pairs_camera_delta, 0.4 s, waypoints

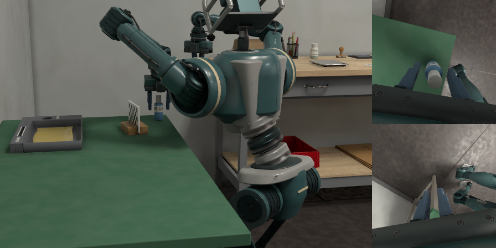R 49 -222 2172, -1 97 22, 88 12 -47, 16. L -102 -67 1975, -5 89 46, 98 -4 18, 56. Base. Camera 1285, 1 -97 -23

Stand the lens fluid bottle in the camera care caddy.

R: position x=+0 y=+0 z=+0 | L: position x=+0 y=+0 z=+0 rotation rx=+0.0 ry=+0.1 rz=-0.5 grip=-40 | base forward=+0 left=+0 turn_left=+0.0
